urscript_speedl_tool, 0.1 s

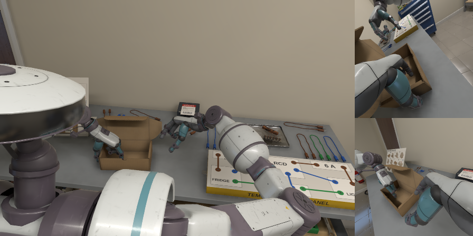R -23 717 963, -60 75 -27, -46 -5 89, 49, tips 21 11 153, 21 105 155, 9 55 93. L -284 827 969, -5 100 0, -100 -5 -3, 49, tips 21 -11 153, 21 -107 155, 9 -54 93. Base. Camera 1711, 1 53 85, 100 -3 0

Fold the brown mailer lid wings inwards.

speedl(in_tool([-0.035, 0.018, -0.055, -0.64, 0.63, 0.67]), a=5) # right
rq_move(150) # right
set_thumb([0.000, 0.000, 0.000]) # right
set_index([0.000, 0.000, 0.000]) # right
set_middle([0.000, 0.000, 0.000]) # right
speedl(in_tool([0.000, 0.000, 0.000, 0.00, 0.00, 0.00]), a=5) # left
rq_move(181) # left
set_thumb([0.000, 0.000, 0.000]) # left
set_index([0.000, 0.000, 0.000]) # left
set_middle([0.000, 0.000, 0.000]) # left
set_base([0.000, 0.000, 0.00])
